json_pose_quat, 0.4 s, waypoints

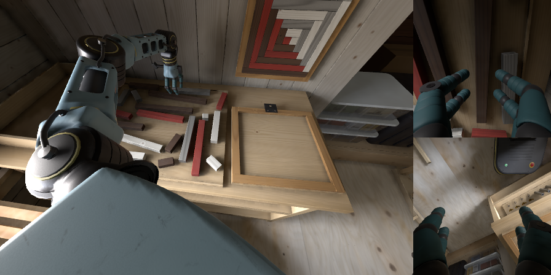R 310 -350 210, 0 0 -100, 0 100 0, 112, tips 19 -66 131, 19 66 131, -19 66 131, -19 -66 131. L 513 561 81, 0 0 -100, 91 42 0, 39, tips 19 28 131, 19 -27 131, -19 -28 131, -19 28 131. Base. Head 38 55. Camera 109 45 553, 45 35 -82, 61 -79 0
{"right": {"position": [0.310, -0.350, 0.210], "rotation": [0.000, 0.000, 1.000, 0.000], "gripper": 0.112, "thumb": [0.019, -0.066, 0.131], "index": [0.019, 0.066, 0.131], "middle": [-0.019, 0.066, 0.131], "ring": [-0.019, -0.066, 0.131]}, "left": {"position": [0.513, 0.561, 0.081], "rotation": [0.002, 0.536, 0.844, -0.002], "gripper": 0.039, "thumb": [0.019, 0.028, 0.131], "index": [0.019, -0.027, 0.131], "middle": [-0.019, -0.028, 0.131], "ring": [-0.019, 0.028, 0.131]}, "base": [0.000, 0.000, 0.000], "head": [0.662, 0.961]}

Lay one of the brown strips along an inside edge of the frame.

{"right": {"position": [0.310, -0.351, 0.209], "rotation": [0.000, 0.000, 1.000, -0.001]}, "left": {"position": [0.512, 0.564, 0.046], "index": [0.019, -0.028, 0.131]}, "base": [0.000, 0.000, -0.001], "head": [0.660, 0.960]}
